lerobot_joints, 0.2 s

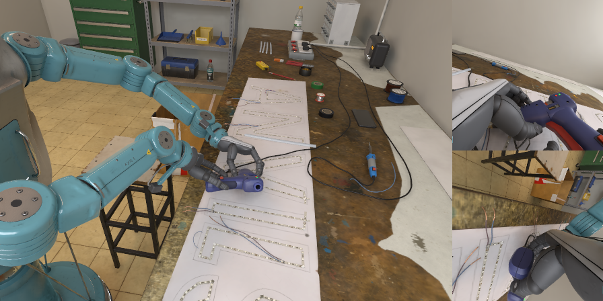R joints 84 -10 -88 64 39 -47 -46, 613 180 70, 86 -3 -50, -21 88 -41, 64, tips 15 7 124, 21 86 125, 4 86 125. L joints 70 53 -82 77 -10 4 152, 675 244 48, 31 -82 -49, -95 -32 -6, 39, tips 16 -19 124, 21 -73 125, 4 -72 124. Torso joints 218. Camera 687 -385 573, -10 81 -58, 99 15 4
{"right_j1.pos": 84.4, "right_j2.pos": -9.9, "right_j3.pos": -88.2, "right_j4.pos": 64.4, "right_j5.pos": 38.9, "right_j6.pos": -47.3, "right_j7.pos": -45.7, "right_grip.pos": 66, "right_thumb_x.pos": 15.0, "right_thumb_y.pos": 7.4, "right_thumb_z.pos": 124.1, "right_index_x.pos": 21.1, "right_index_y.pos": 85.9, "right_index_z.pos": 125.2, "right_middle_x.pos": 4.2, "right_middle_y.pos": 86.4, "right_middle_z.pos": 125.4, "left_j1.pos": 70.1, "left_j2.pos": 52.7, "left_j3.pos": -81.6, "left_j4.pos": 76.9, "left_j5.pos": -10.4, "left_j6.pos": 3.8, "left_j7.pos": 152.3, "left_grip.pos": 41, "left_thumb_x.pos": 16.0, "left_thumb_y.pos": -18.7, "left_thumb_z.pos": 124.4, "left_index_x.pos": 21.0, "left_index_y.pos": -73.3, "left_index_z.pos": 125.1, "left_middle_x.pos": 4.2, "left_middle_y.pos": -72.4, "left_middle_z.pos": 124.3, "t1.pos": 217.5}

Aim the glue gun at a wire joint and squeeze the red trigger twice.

{"right_j1.pos": 84.4, "right_j2.pos": -9.9, "right_j3.pos": -88.2, "right_j4.pos": 64.5, "right_j5.pos": 38.8, "right_j6.pos": -47.3, "right_j7.pos": -45.7, "right_grip.pos": 66, "right_thumb_x.pos": 15.0, "right_thumb_y.pos": 7.3, "right_thumb_z.pos": 124.1, "right_index_x.pos": 21.1, "right_index_y.pos": 85.6, "right_index_z.pos": 125.2, "right_middle_x.pos": 4.1, "right_middle_y.pos": 86.2, "right_middle_z.pos": 125.4, "left_j1.pos": 70.1, "left_j2.pos": 52.8, "left_j3.pos": -81.6, "left_j4.pos": 77.0, "left_j5.pos": -10.2, "left_j6.pos": 3.9, "left_j7.pos": 152.5, "left_grip.pos": 25, "left_thumb_x.pos": 22.2, "left_thumb_y.pos": -51.9, "left_thumb_z.pos": 114.3, "left_index_x.pos": 20.6, "left_index_y.pos": -54.0, "left_index_z.pos": 120.0, "left_middle_x.pos": 4.4, "left_middle_y.pos": -62.6, "left_middle_z.pos": 121.6, "t1.pos": 217.6}
